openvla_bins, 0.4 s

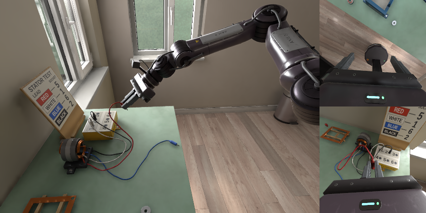R -134 -8 671, -73 66 19, -40 -63 67, 10. L 181 293 13, 2 83 56, -47 -48 74, 110. Base. Camera 534, -1 -83 -56

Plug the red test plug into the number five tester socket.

86 117 166 100 123 177 0 128 128 128 128 128 128 255 128 128 128
